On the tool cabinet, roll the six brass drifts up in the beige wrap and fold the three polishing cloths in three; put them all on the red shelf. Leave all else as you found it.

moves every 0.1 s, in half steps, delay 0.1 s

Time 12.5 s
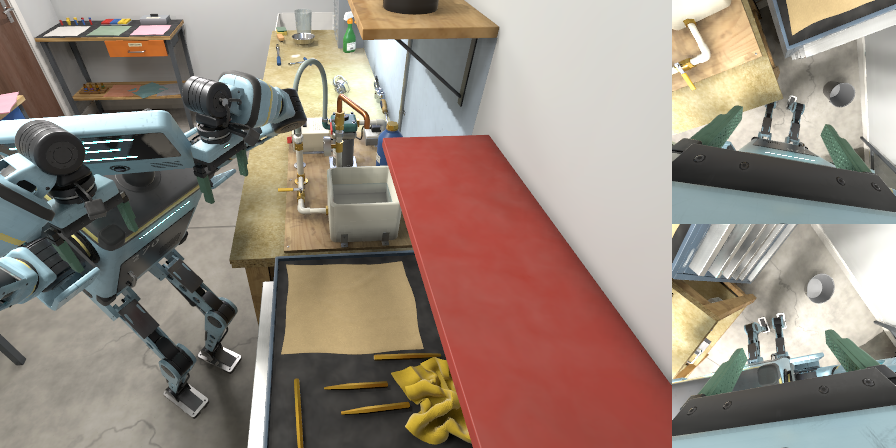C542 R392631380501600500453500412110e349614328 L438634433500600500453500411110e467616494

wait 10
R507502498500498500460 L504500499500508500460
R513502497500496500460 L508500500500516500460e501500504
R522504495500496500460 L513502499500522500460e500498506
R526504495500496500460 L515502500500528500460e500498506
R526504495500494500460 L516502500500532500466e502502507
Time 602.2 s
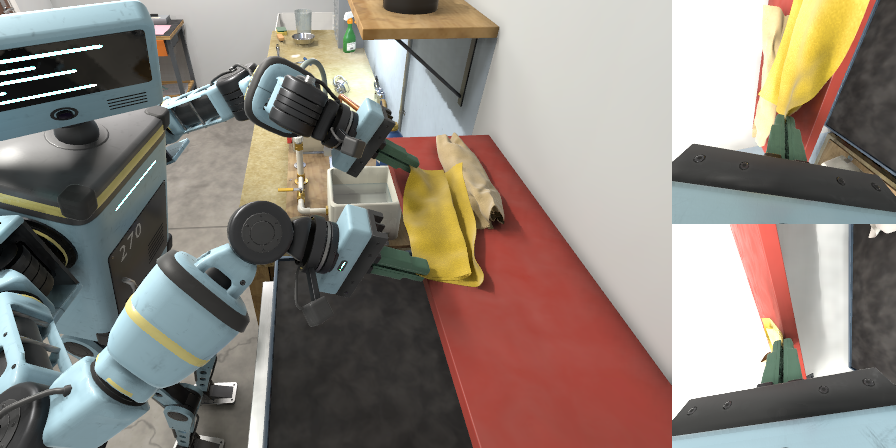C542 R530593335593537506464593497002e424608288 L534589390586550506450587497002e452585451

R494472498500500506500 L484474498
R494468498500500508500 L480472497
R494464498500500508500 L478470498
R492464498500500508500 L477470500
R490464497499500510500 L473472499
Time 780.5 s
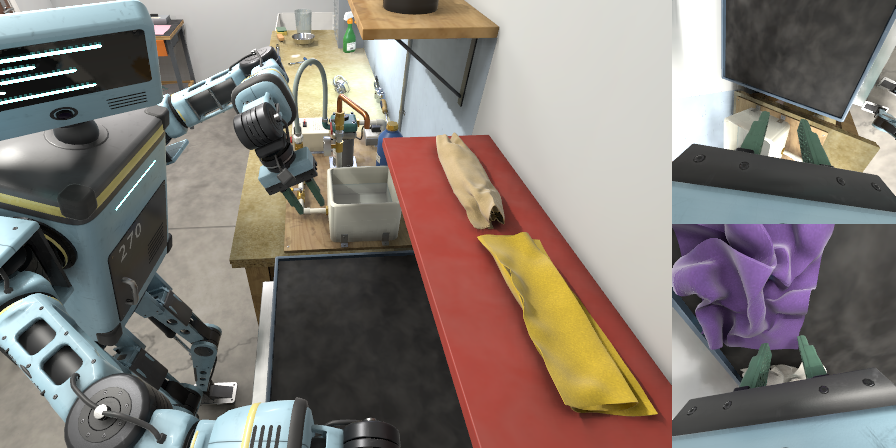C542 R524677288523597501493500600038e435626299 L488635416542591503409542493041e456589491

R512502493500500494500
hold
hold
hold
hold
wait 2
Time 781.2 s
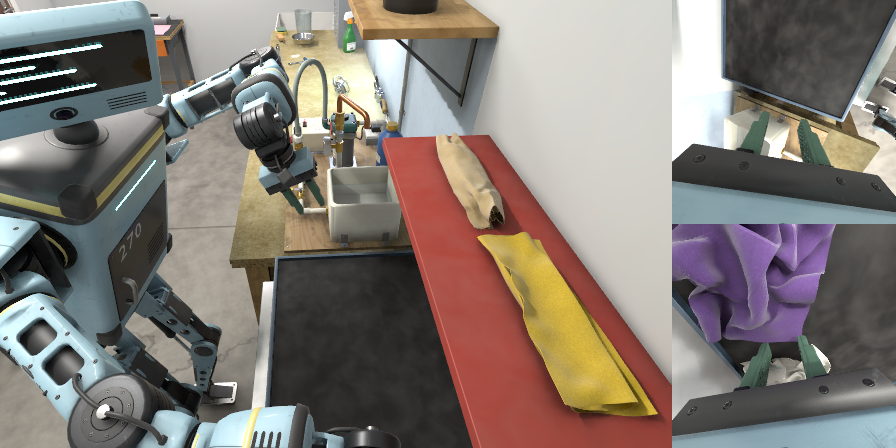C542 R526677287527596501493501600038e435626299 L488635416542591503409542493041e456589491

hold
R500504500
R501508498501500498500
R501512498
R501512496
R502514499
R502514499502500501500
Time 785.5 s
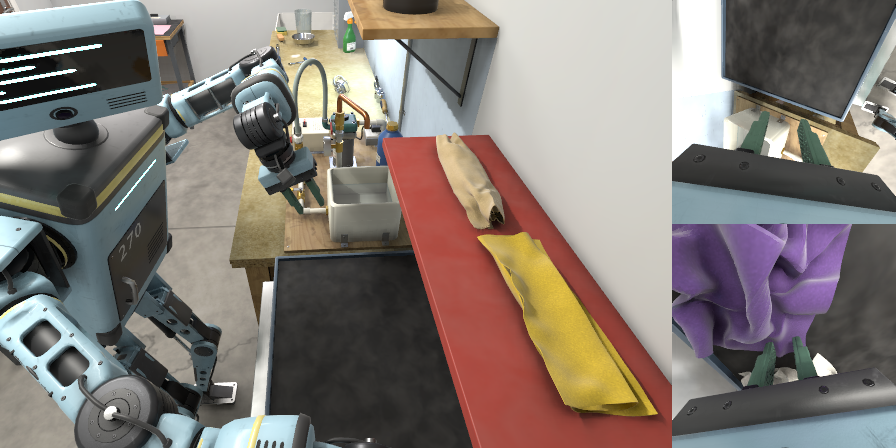C542 R527683286528596502493500600023e436629301 L488635416542591503409542493041e456589491

hold
hold
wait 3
R500508500502500501493
hold
hold
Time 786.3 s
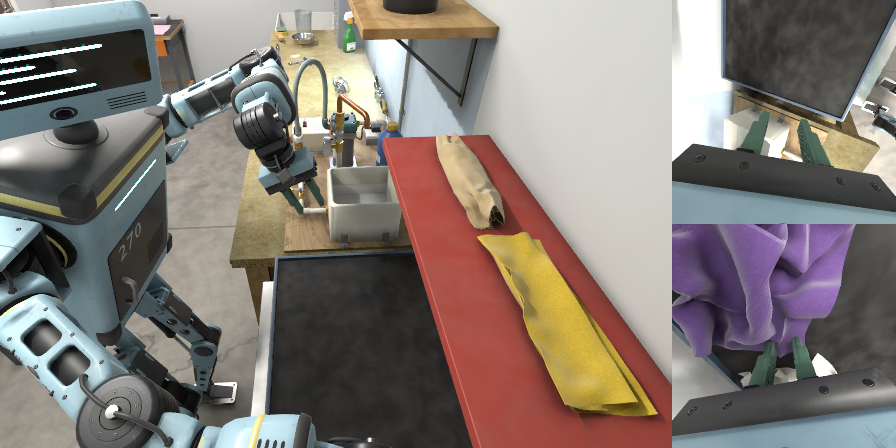C542 R527683286528596502493499600016e436629301 L488635416542591503409542493041e456589491

hold
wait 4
R498508499500500500493
hold
hold
R500510500499500502500
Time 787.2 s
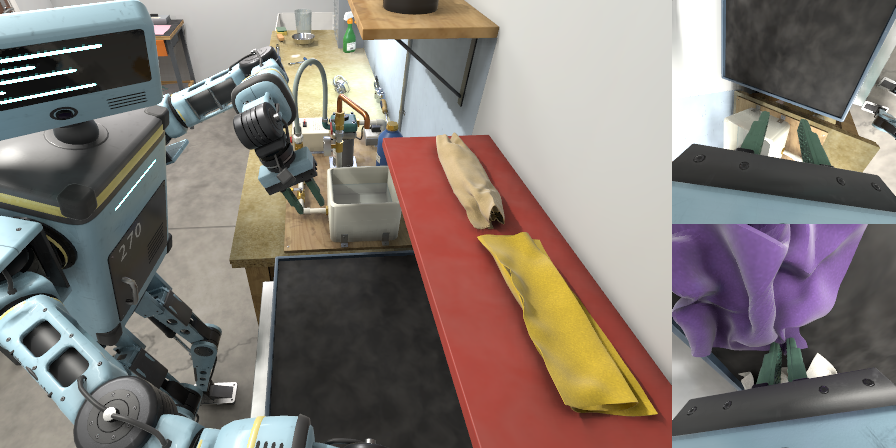C542 R527683286529596502493500600009e435629300 L488635416542591503409542493041e456589491

hold
R500508500
hold
hold
R500508500500500500495
R500508500500500500495
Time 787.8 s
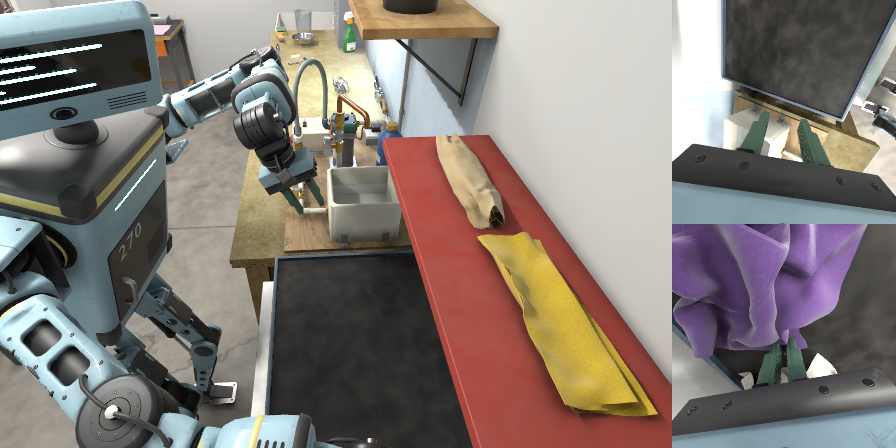C542 R527683286528596502493500600009e435629300 L488635416542591503409542493041e456589491

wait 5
R500510500
hold
hold
R500508500
hold
hold
hold
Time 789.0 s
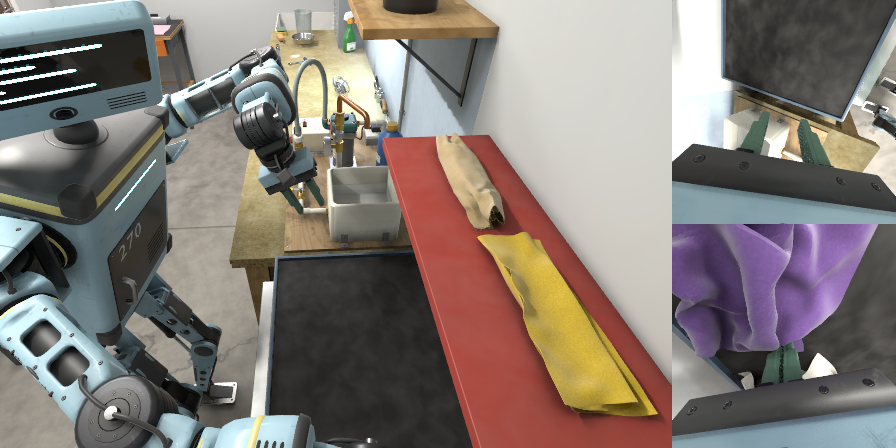C542 R527683286529596502493500600002e435629300 L488635416542591503409542493041e456589491

hold
hold
hold
hold
R500510500
hold
hold
R500508500
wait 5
R498510499
hold
R500508500
hold
R500510500
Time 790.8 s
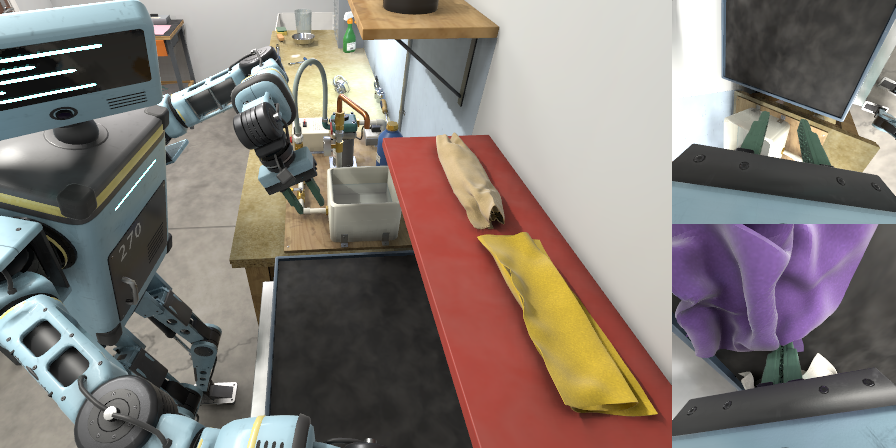C542 R527683286529596502493500600002e435629300 L488635416542591503409542493041e456589491

hold
R498508499
hold
hold
R500510500
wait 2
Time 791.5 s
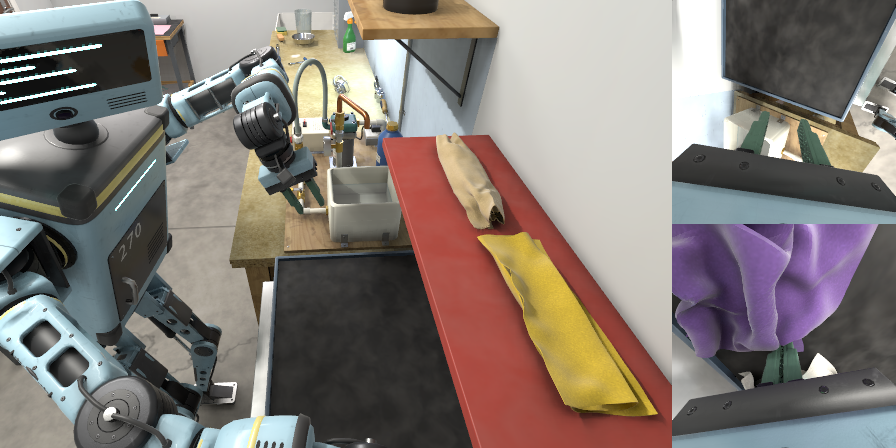C542 R527683286529596502493500600002e435629300 L488635416542591503409542493041e456589491

R500508500
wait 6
R500510500
hold
hold
hold
R498508499
hold
hold
hold
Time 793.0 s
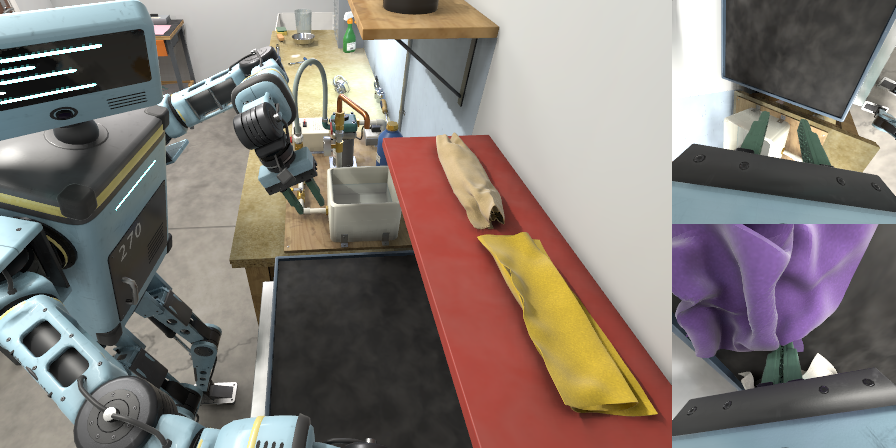C542 R527683286529596502493500600002e435629300 L488635416542591503409542493041e456589491

R495496505
R489492511499500504500
R485484519499500504500
R483480526501500504500
R487482534
R493488544
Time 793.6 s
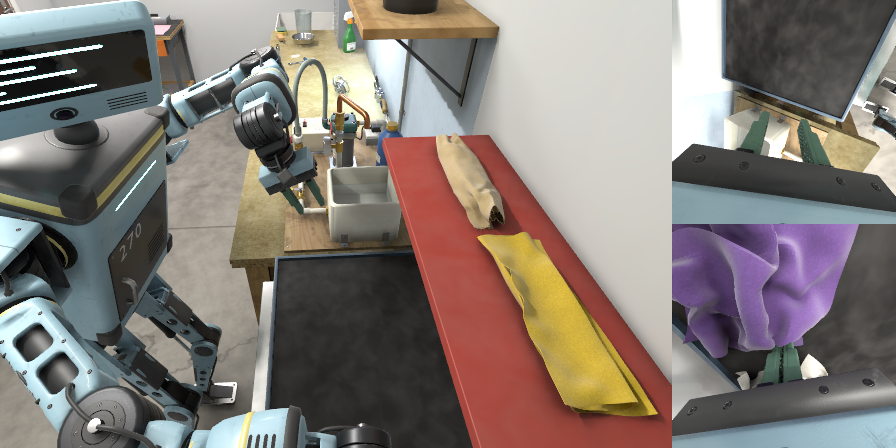C542 R523680291526597502493500600002e432628295 L488635416542591503409542493041e456589491

R496494545
R498498545
R502500548
R502500548
R502500548501498498500
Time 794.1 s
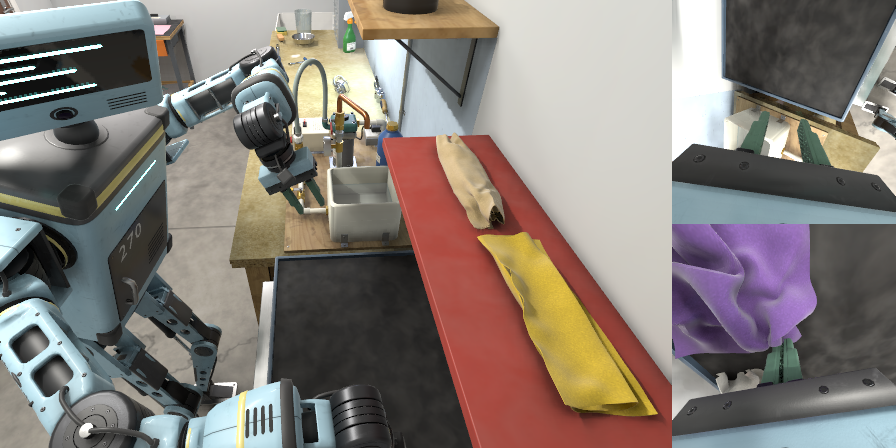C542 R523678303526597502493500600002e432628295 L488635416542591503409542493041e456589491

R504500547
R507500545
R509500546
R511500546501500498500
R511500544500500494500
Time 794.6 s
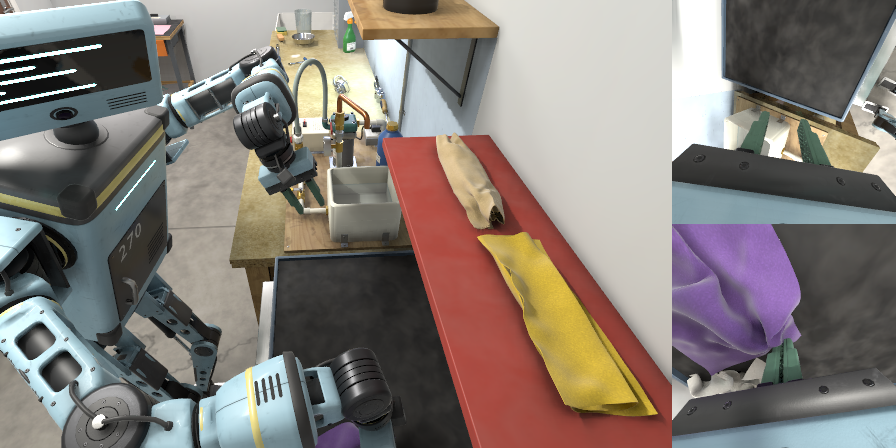C542 R524678316527596502493500600002e434629299 L488635416542591503409542493041e456589491

R513502545500500494500
R515502543501500496500
R520502542501500496500
R520502542500500494500
R519502544500500494500
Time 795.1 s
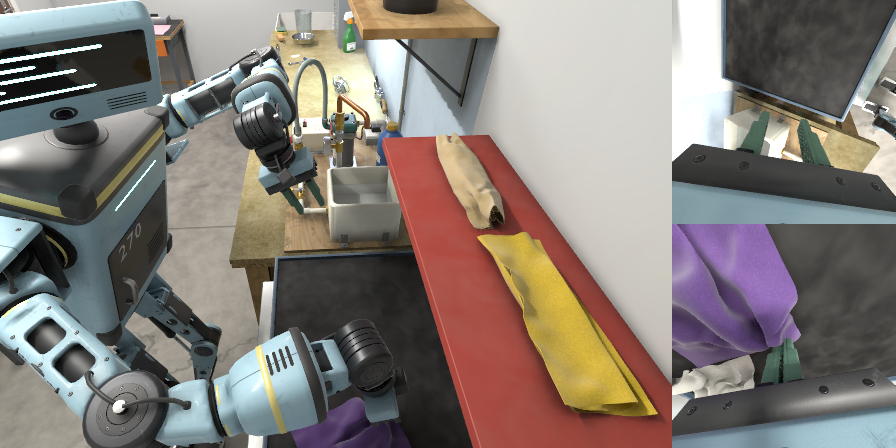C542 R529678328531595502493500600002e438630304 L488635416542591503409542493041e456589491

R517502544502500494500
R518502542502500494500
R520502542500500494500
R519502544
R518500542501500496500
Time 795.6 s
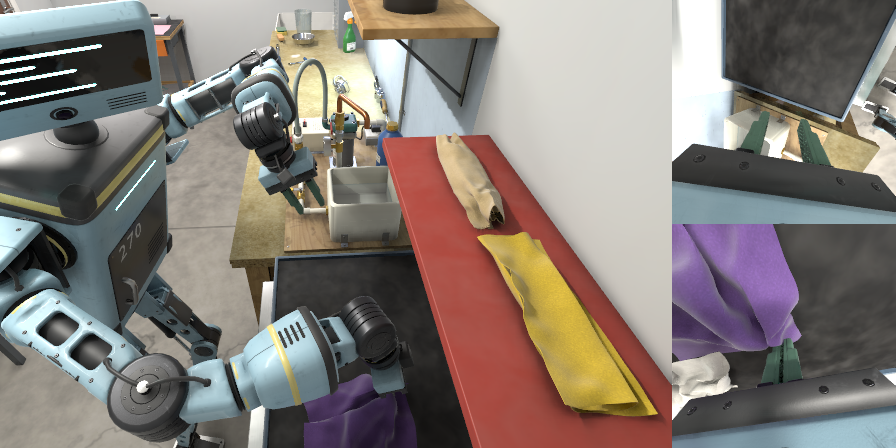C542 R534679340537593503493500600002e442630311 L488635416542591503409542493041e456589491

R517500538502500494500
R515500531
R510500523499500498500
R508500517499500498500
R504500507501500498500
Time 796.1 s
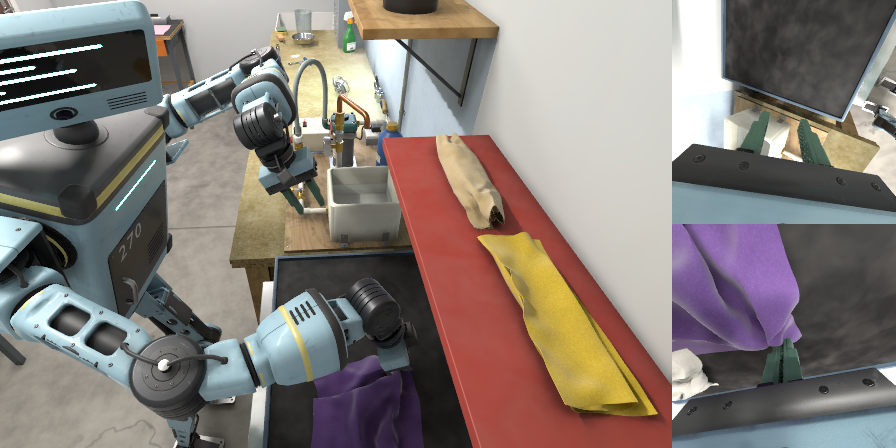C542 R538679349539592503493500600002e445631317 L488635416542591503409542493041e456589491

hold
hold
hold
R497502512498498501500
R494500521498494501500
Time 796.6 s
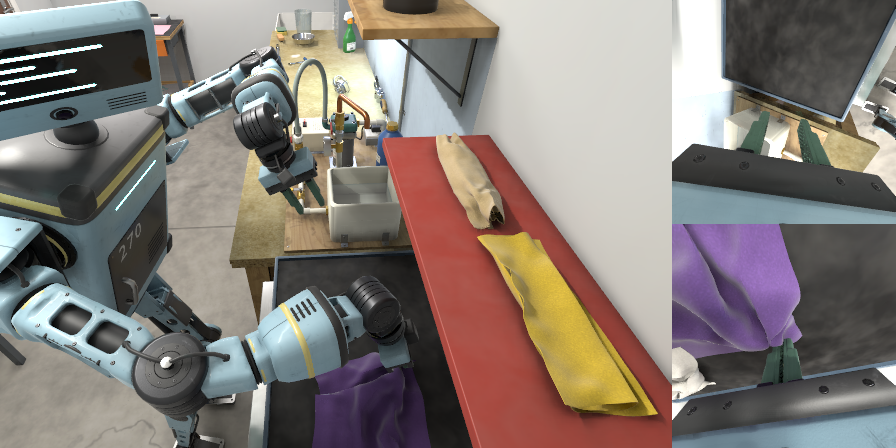C542 R538679350540592503492500600002e445631317 L488635416542591503409542493041e456589491

R490500530497490503500
R487500534495490505500
R485500540495488505500
R485498540495488503500
R484500537495486505500
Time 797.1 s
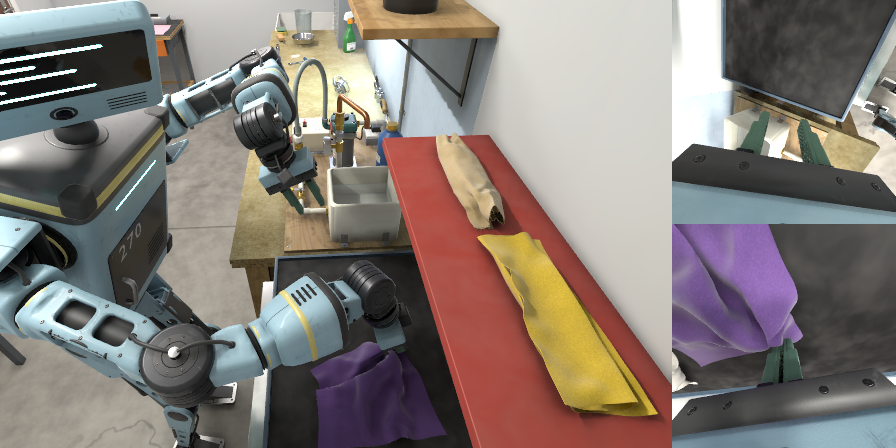C542 R534679360536593503482504598002e446630320 L488635416542591503409542493041e456589491

R483500533494482507500
R481500532494478507500
R480502530492474508500
R480502530492474508500
R478500529492476508500
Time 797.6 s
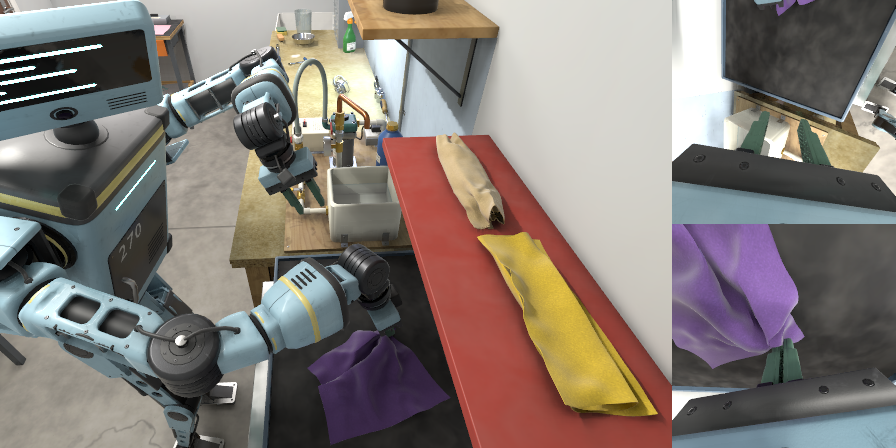C542 R529679368530595503462509592002e448629324 L488635416542591503409542493041e456589491

R476500529494474509500
R476502529494474509500
R476502527492476508500
R475500524492476508500
R475500522494474509500
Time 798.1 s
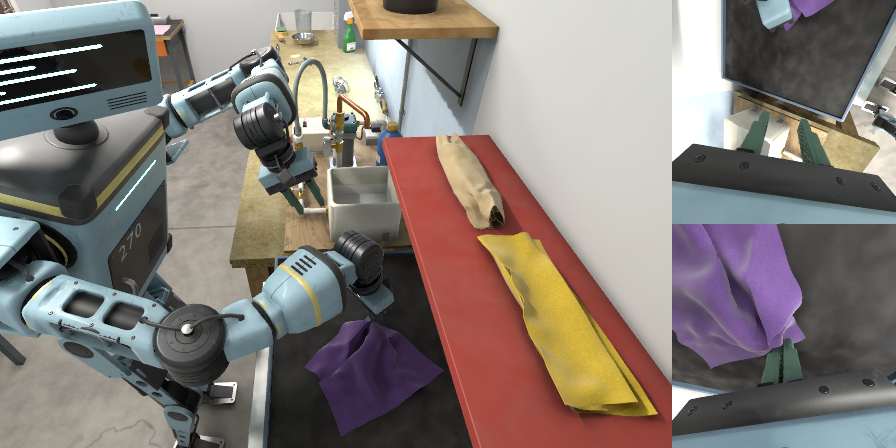C542 R522679376522598502441512580002e449628328 L488635416542591503409542493041e456589491

R474500520496474507500
R475500518497474505500
R475500516497472505500
R474502514496472507500
R472502513496474507500
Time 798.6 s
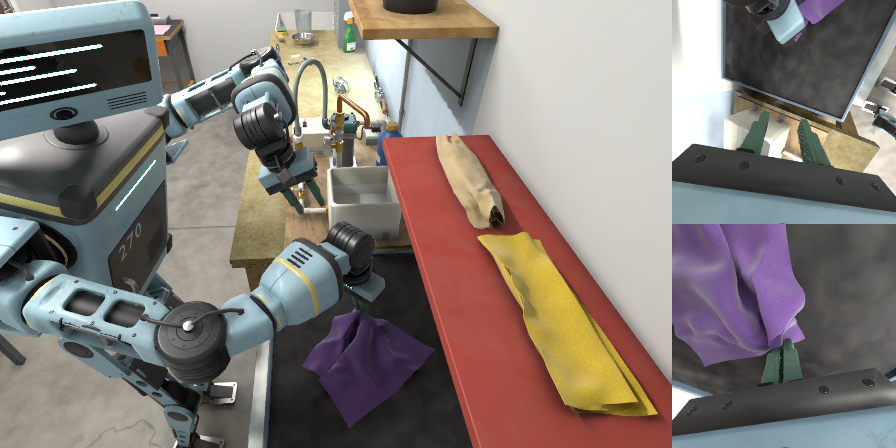C542 R515679381515599502422511561002e449628328 L488635416542591503409542493041e456589491

R472500511496474507500
R473500509497474505500
R475502508497474505500
R474502505496474507500
R474502505497472505500
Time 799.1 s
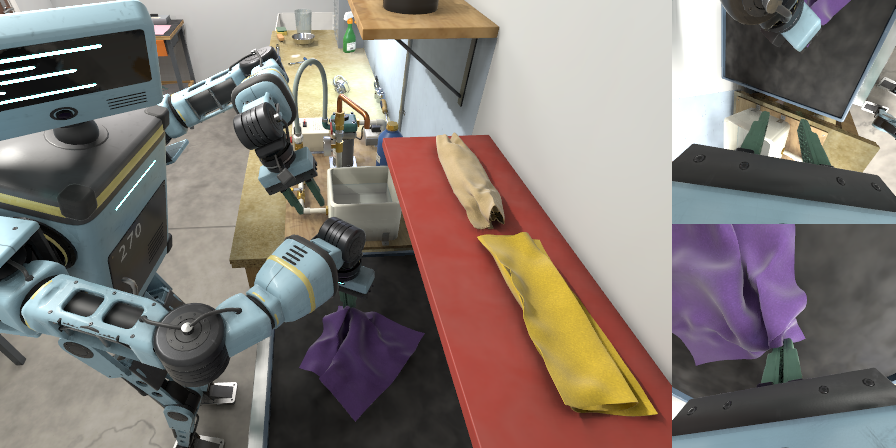C542 R508680383509600501409508540002e449628327 L488635416542591503409542493041e456589491

R474502504497472505500
R473504499498474506500
R474502495498474506500
R474502495499472504500
R476504496499472504500
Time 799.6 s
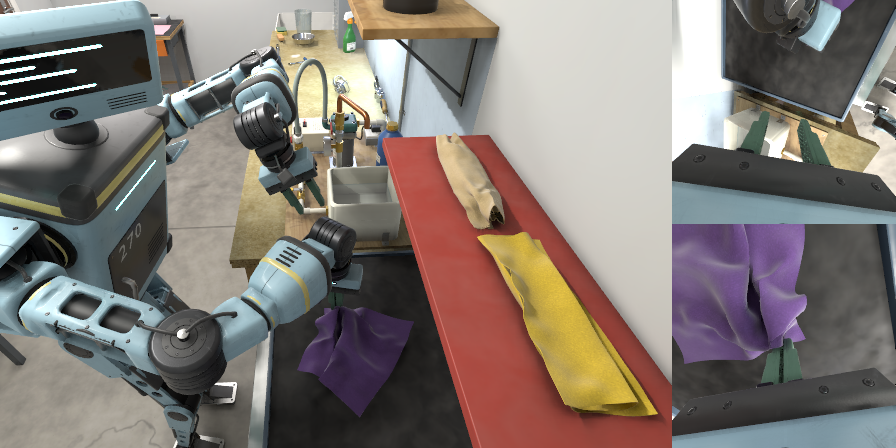C542 R501680383505600501401505514002e448628323 L488635416542591503409542493041e456589491

R477504494498474506500
R475504491498474506500
R479502492499476504500
R483502493499480504500
R487502494499486504500
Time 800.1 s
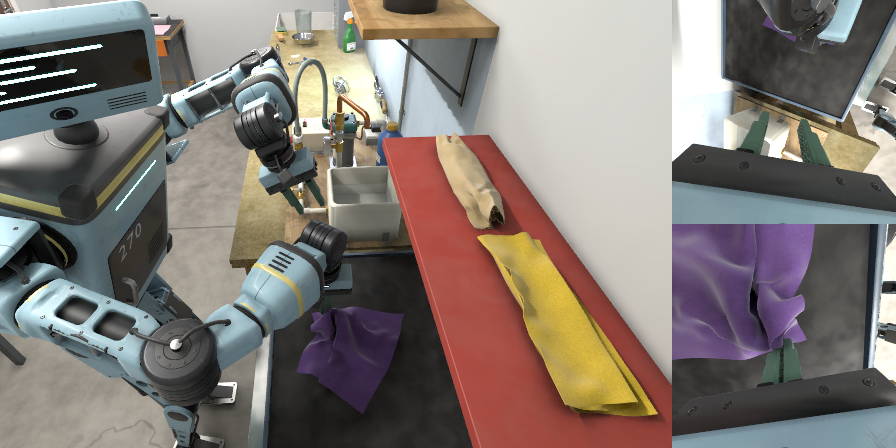C542 R495681381501600500400501491002e446628320 L488635416542591503409542493041e456589491

R490502497499490502500
hold
R498500499500498500500
hold
hold
R500500500500500500528
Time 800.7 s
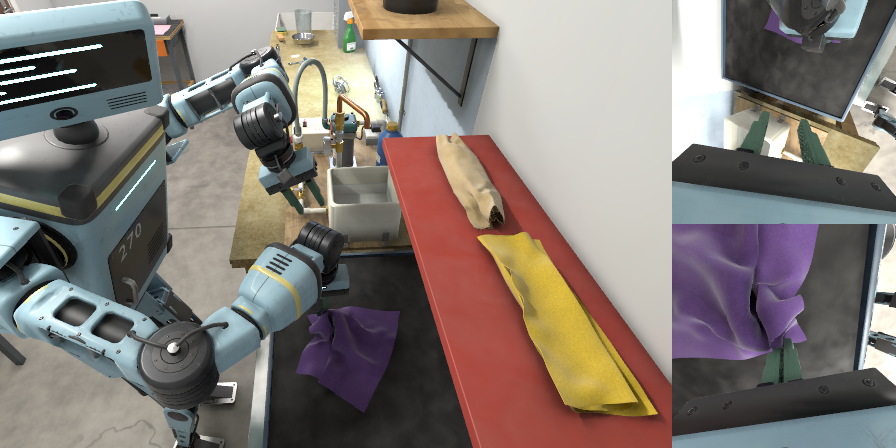C542 R494682380500600500401500486002e446629319 L488635416542591503409542493041e456589491

hold
hold
hold
hold
hold
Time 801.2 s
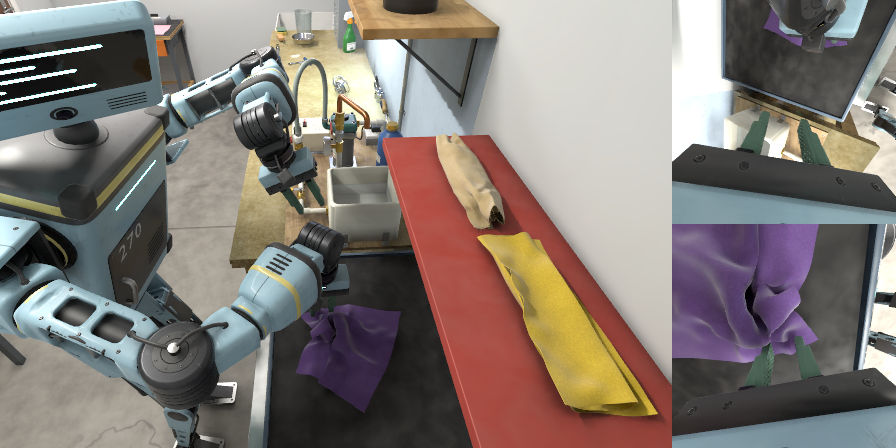C542 R494682380500600500401500486030e446629319 L488635416542591503409542493041e456589491

hold
hold
R501482498500500500508 L500500500500500500503
R500464492
R501450482 L502504494500500500494
R498448470 L504510486499500502500
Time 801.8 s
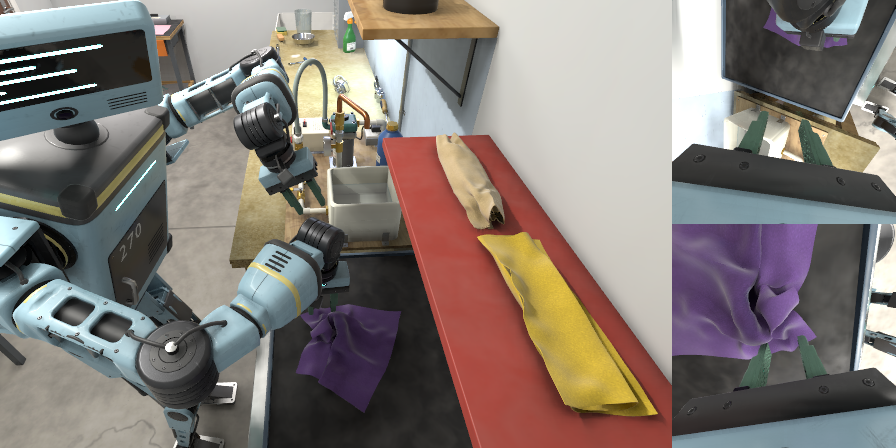C542 R494676379500600500401500486038e446625318 L488635416542591503409542493044e457589490

R498452452500504500500 L503516482498500506500
R496462437500506500500 L502518478499500510500
R496468431500506500500 L503520474499500512500
R494470430 L503520472499500512500
R494472430499504502500 L503524474499500512500
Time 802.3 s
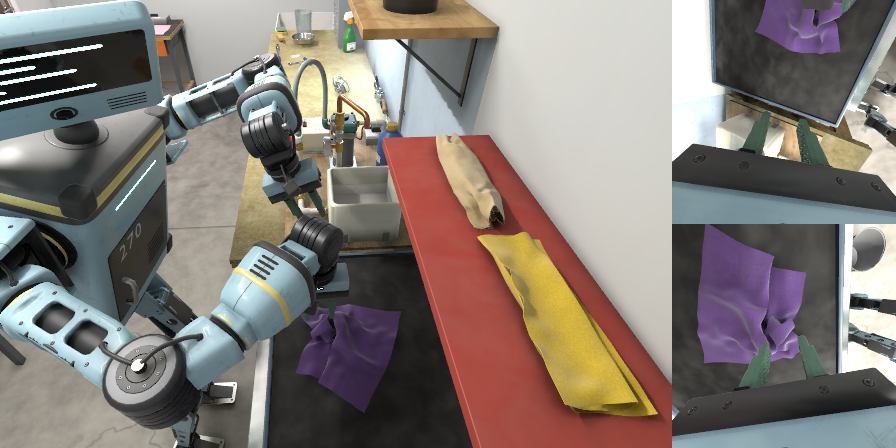C542 R493665364501600500401501490038e440621306 L489639410535594502406535493038e459593484

R494474430499506502500 L501526471499500512500
R496480429 L503532464499500512500
R496484429500502500500 L504542453500502516500
R499490427e469490463 L506550448499500518500
R499494427 L506552446499500518500
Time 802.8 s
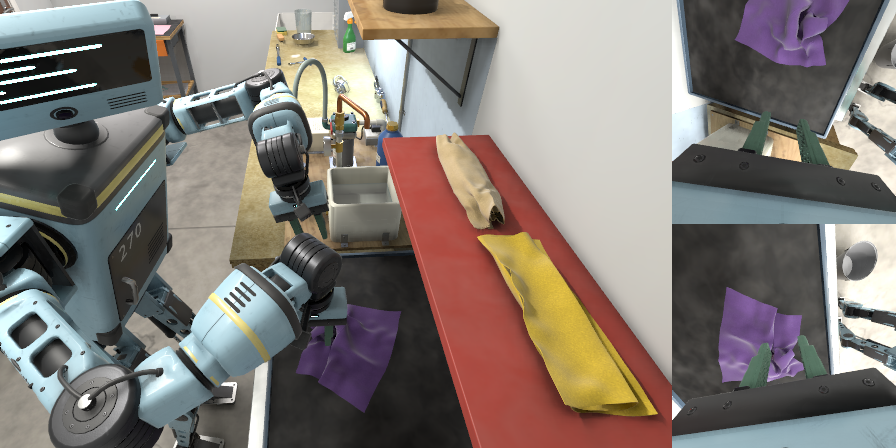C542 R491659345500600500400500493038e432618295 L490649400521598502402521493038e461600472

R499494427 L506554448497500518500
R498494429 L506554448497500518500
R500494438 L504546453498500516500
R500496446 L503538459498500514500
R498496460 L504530470499500510500
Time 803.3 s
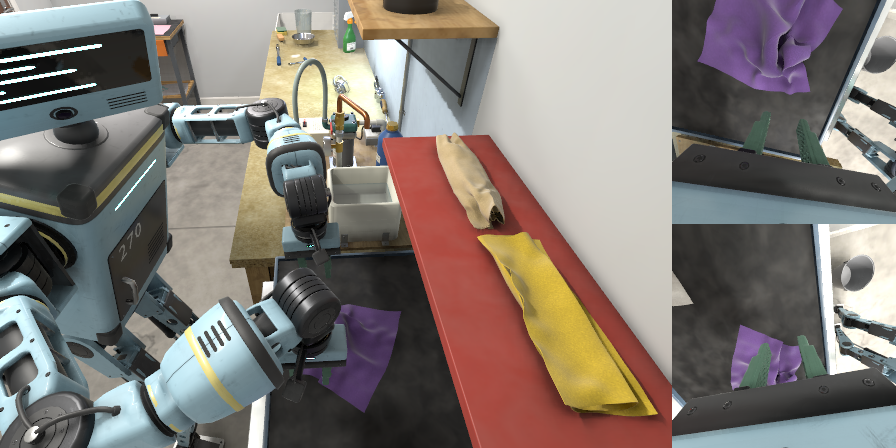C542 R491658326500600500400500493038e425618288 L491662386504600500400504493038e461611457

R499498473 L501522480498500506500
R502498486 L501510490499500502500
R501500496 Le499494496
hold
hold
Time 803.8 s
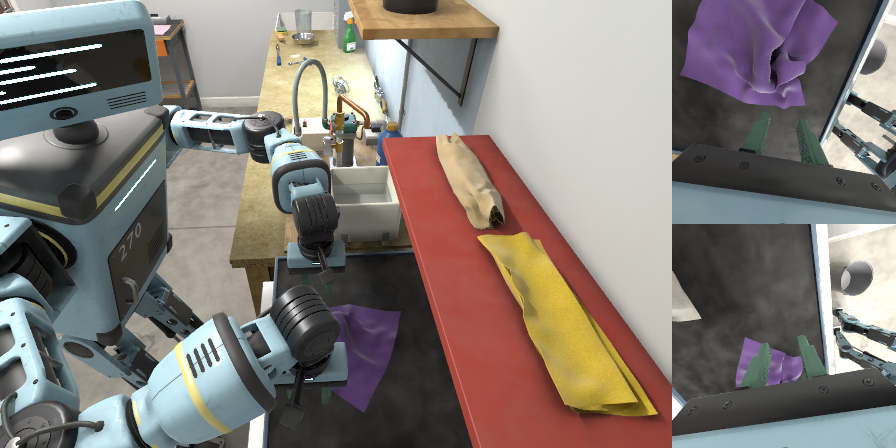C542 R491657321500600500400500493038e423618286 L492666382500600500400500493038e460612453

R499506510504504499503 L500504500498500499500
R498514522508506500500 L499510498496498501500
R498522532513510499495 L497516495496496501500
R498524539516512500500 L497518495494496498500
R497526543518512501500 L497520495492496498500
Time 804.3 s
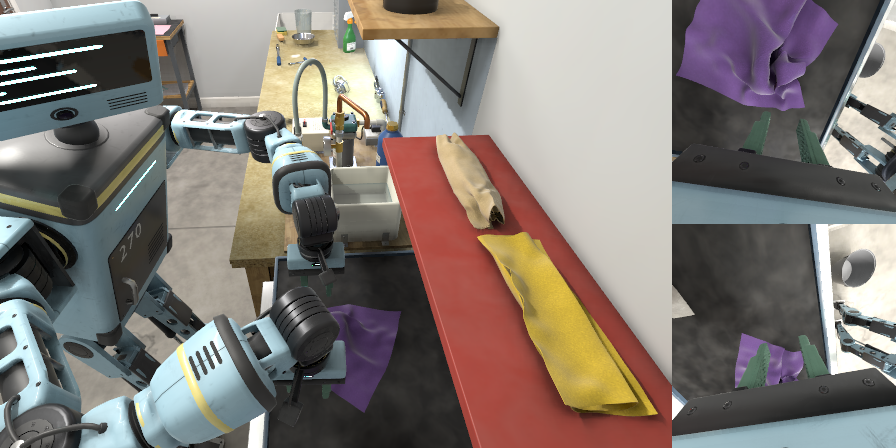C542 R491661327501600507400501499036e423621286 L491669382500600497400500491038e461614454

R498526545519512499500 L497520495492496500500
R498528547519514499500 L497520495494496500500
R496530545519514499500 L496522493494496500500
R497530543517514498500e495514497 L496522493492496498500
R498532539515514498500 L497522495492496498500
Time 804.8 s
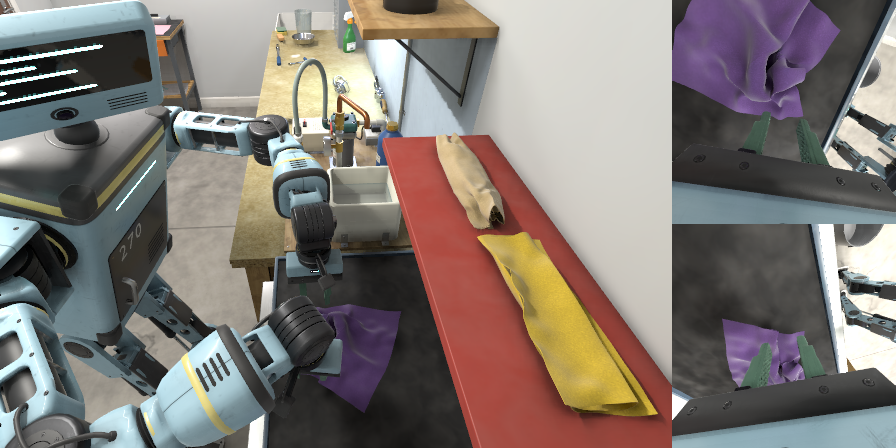C542 R490668339503597524401500511036e422626286 L491674380501600491401500487038e462618457

R498534539511512497500 L497522497494496500500
R499536535509510498500 L497520495494496500500
R499534529508508500500 L498518493494496498500
R498528524506508500500 L497516495494498498500
R499522518505506497500 L499512498496498501500
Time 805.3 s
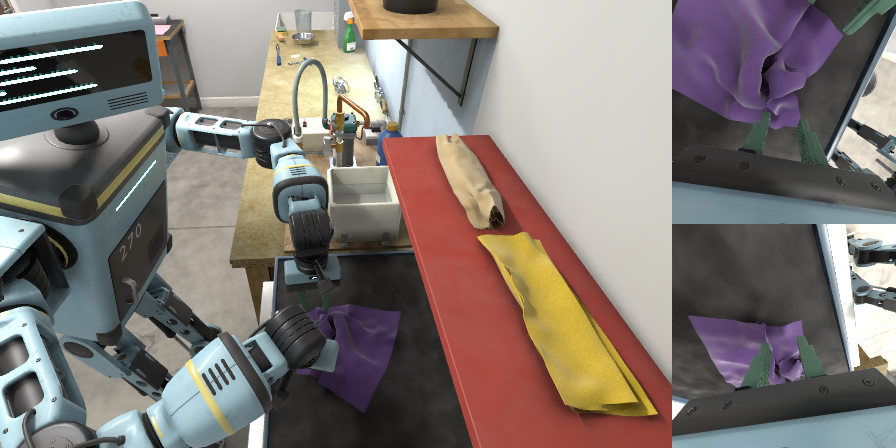C542 R490678348507594533402500521036e422631286 L490680379503599485401500484038e462622460

R501514513504504499500 L499508498
R498508506 L500504500498498499500
R499502502 L500502500
hold
hold
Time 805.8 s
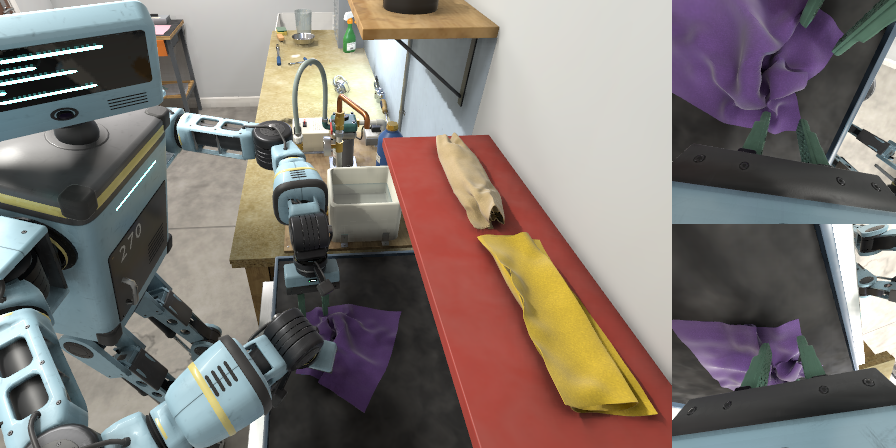C542 R490680350508593535403500524036e422632286 L490681379503598483402500482038e462623460

R501508496501502498500 L500506500
R500514494 L500512500
L500512500
R501502498
L500500500
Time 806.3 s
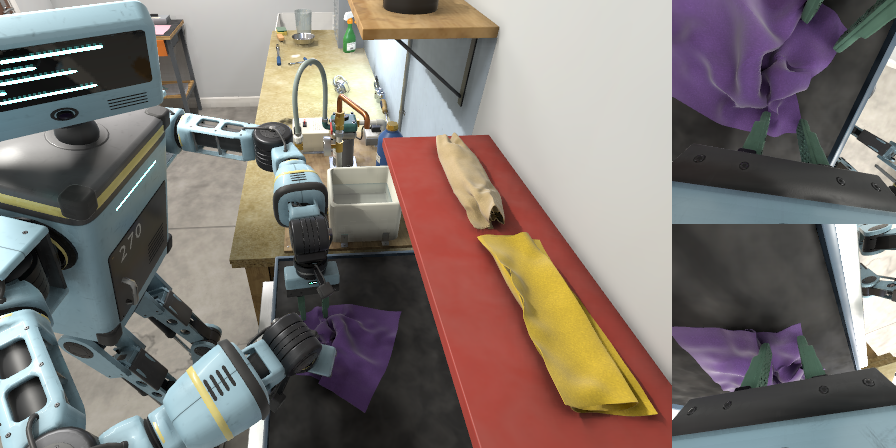C542 R490682349509593535403500525036e421633286 L490683379503598483402500482038e462624460

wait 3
L500502500
L500504500e499494498
L500504500
L500504500
hold
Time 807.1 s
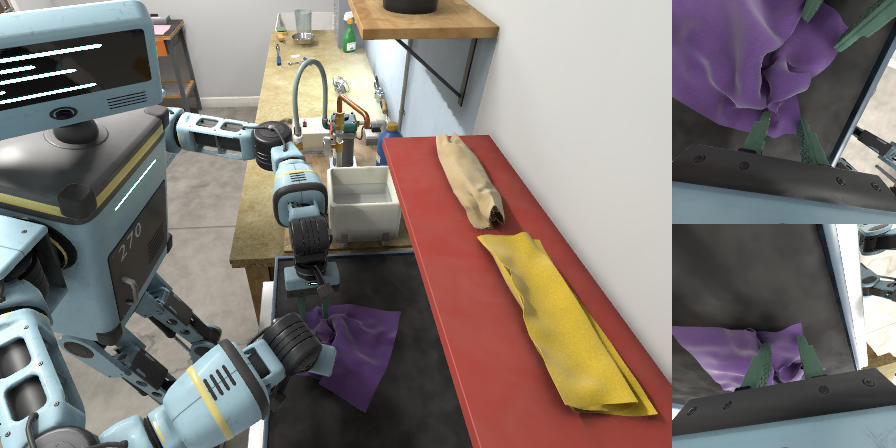C542 R490682349509593535403500525036e421633286 L490684379503598483402500482038e462623460

L500504500
L500504500
L500506500
L500500500
hold
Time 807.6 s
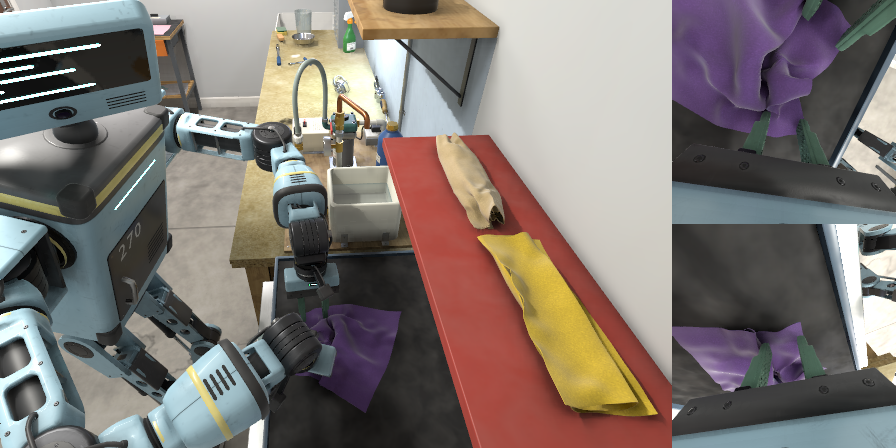C542 R490682349509593535403500525036e421633286 L490685379503598483402500482038e462624460

hold
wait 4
R500502500
R500504500
R500506500
hold
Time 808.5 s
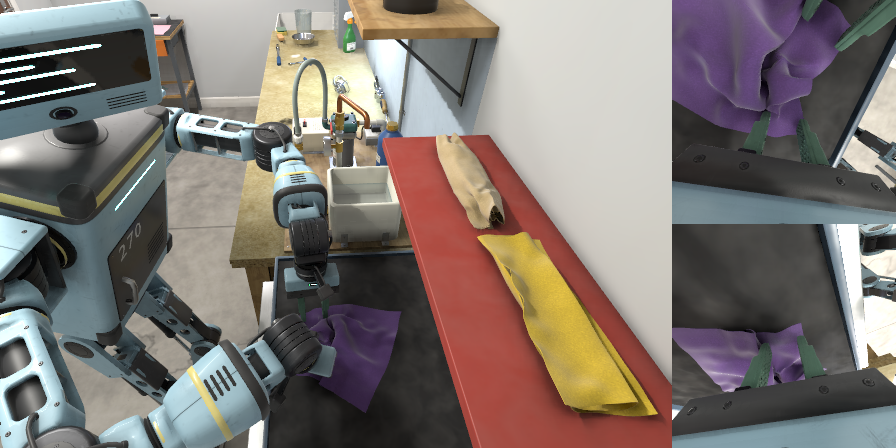C542 R490683349509593535403500525036e421633286 L490685379503598483402500482038e462624460

R500504500
R500506500
R500506500
R500504500
R500500500
hold
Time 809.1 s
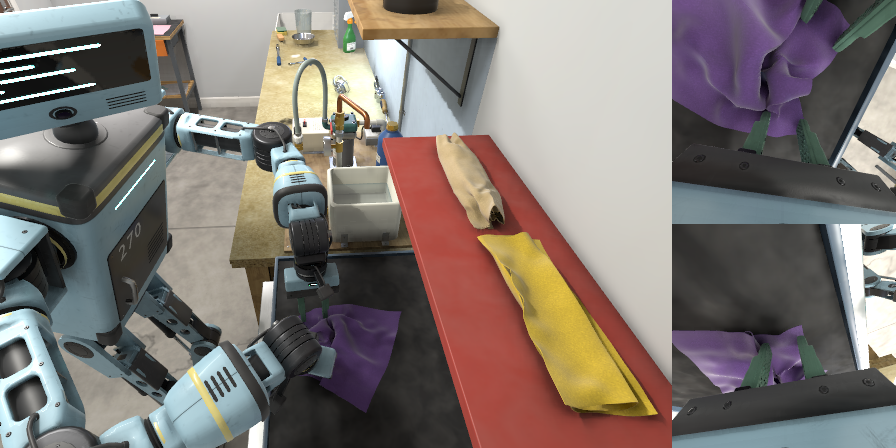C542 R490683349509593535403500525036e421633286 L490685379503598483402500482038e462624460

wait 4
R500502500500500500492 L500502500500500500490
R499504502 L500504500
R501506502 L501506498
L501508498
R500508500
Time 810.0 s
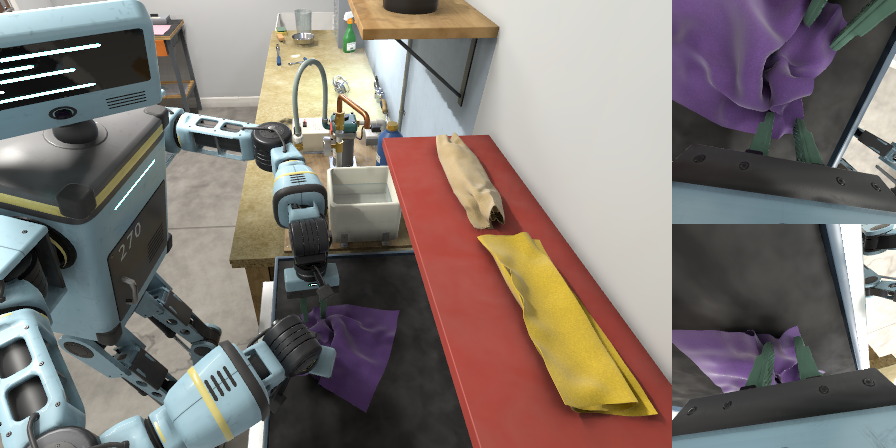C542 R490684350510593535403501525028e421633286 L490685378503598483402500482028e462624460

hold
hold
L500506500500500500504
hold
hold
L502506501499500502497
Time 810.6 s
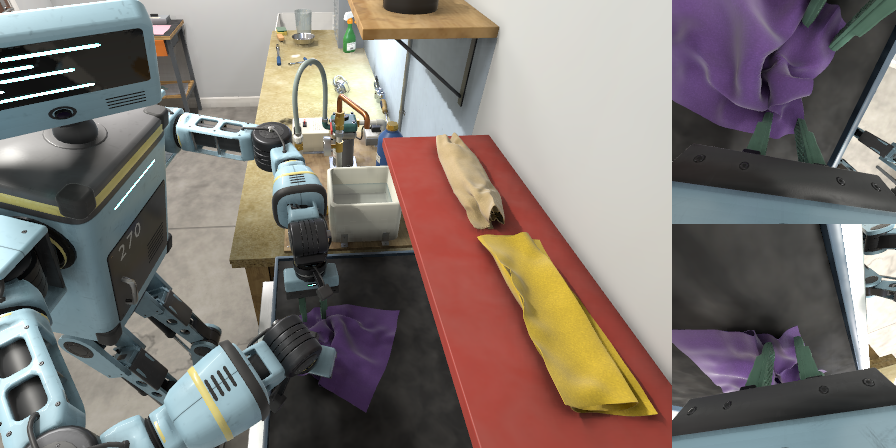C542 R490684350510593535403501525028e421633286 L489685378503598483402500482032e462624460

hold
hold
R500508500499500502493 L500508500500500500493
hold
R500506500 L500506500
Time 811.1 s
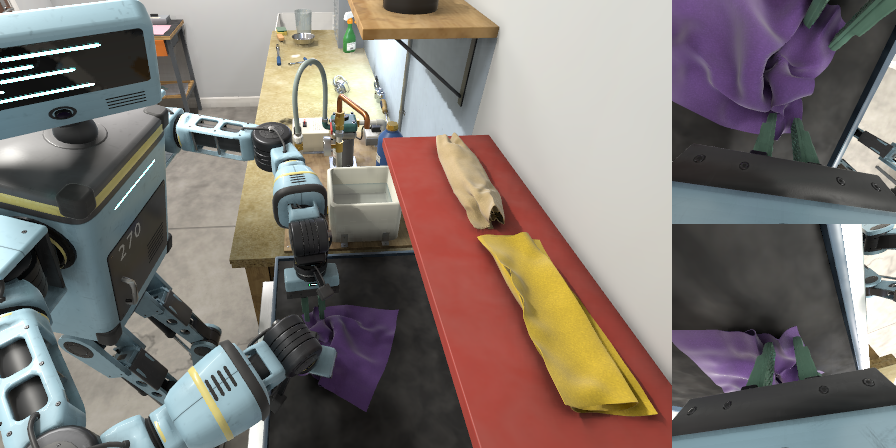C542 R490684350509593535403500525021e421633286 L490685378503598482402500482022e462624460

hold
hold
L500508500
R500508500500500500500
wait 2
R500508500499500502493 L500508500502500501492
hold
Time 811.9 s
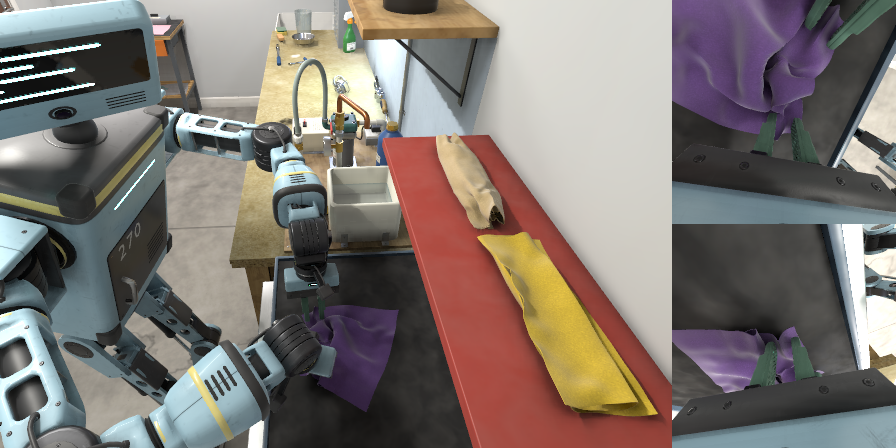C542 R490684350510593535403501525021e421633286 L490685378503598482402500482022e462624460

hold
R498506499
hold
R500508500
hold
L502506501500500500504
hold
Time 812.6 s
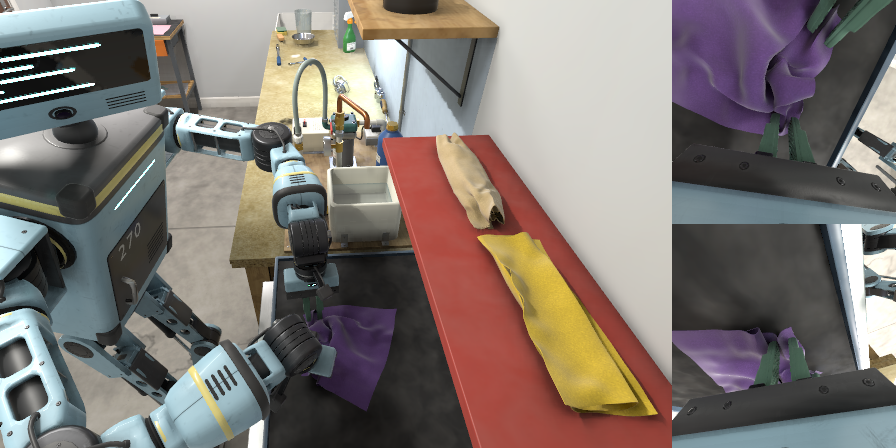C542 R490684350510593535403501525014e421633286 L490685378503598483402500482018e462624460

hold
L500506500499500502497
hold
L502506501500500500500
hold
hold
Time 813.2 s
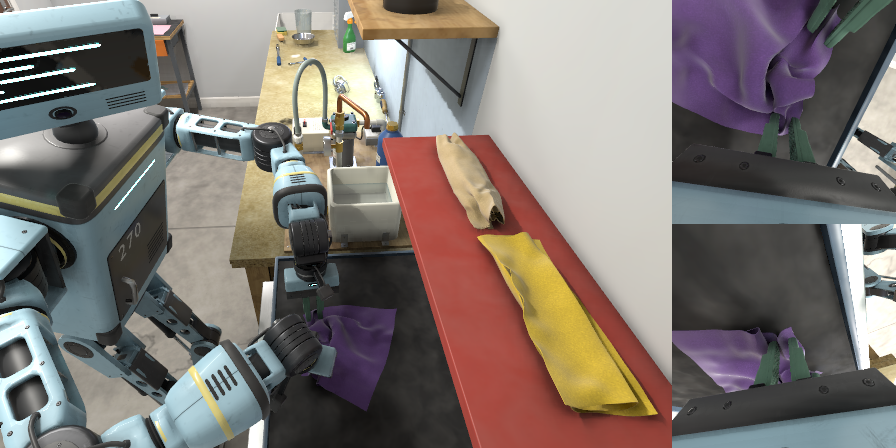C542 R490684350509593535403501525014e421633286 L490685378503598482402500482015e462624460

hold
R500508500500500500494 L500506500500500500493
L500508500
hold
hold
hold
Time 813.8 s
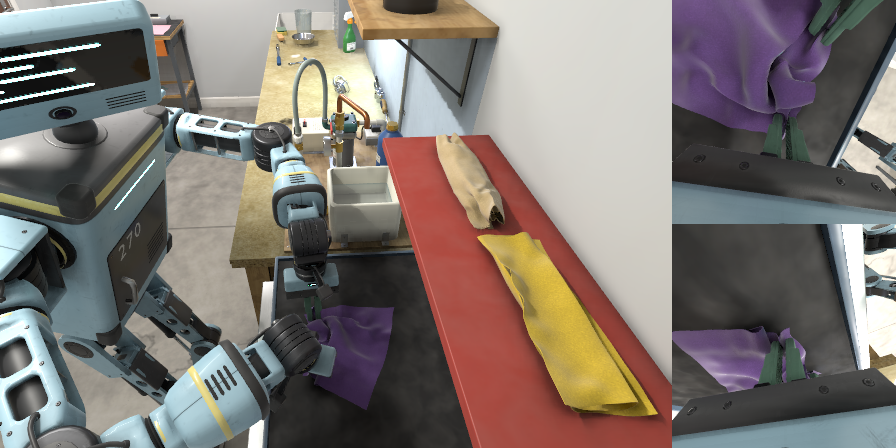C542 R490684350510593535403501525007e421633286 L489685378503598482402500482007e462624460

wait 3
R501508498499500502495 L502508501502500501495
hold
hold
L502506501
hold
hold
L502508501
hold
hold
R501504498499496502500 L501502504500502500500
R501498496498490501500 L500494508502504499500
